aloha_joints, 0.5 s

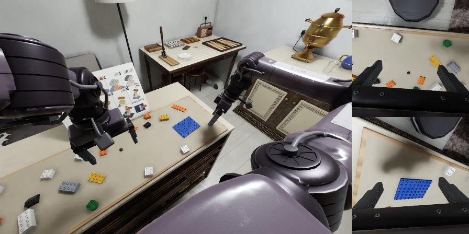R joints 58 97 -62 101 -78 27 69, 376 -443 107, 9 41 -91, -49 81 32, 110. L joints 159 4 -130 115 -30 50 -156, 375 -6 243, 0 0 -100, 0 100 0, 110. Torso joints 710. Base. Camera 120 -48 581, 56 -38 -73, -56 -83 0
[2.768, 0.069, -2.273, 2.006, -0.517, 0.867, -2.727, 1.00, 1.020, 1.701, -1.077, 1.764, -1.360, 0.467, 1.200, 1.00, 0.710, 0.000, 0.000, 0.000]

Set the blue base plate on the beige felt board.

[2.767, 0.067, -2.274, 2.008, -0.513, 0.864, -2.725, 1.00, 1.367, 1.474, -1.421, 1.781, -1.381, 0.355, 0.961, 1.00, 0.711, 0.000, 0.000, 0.000]
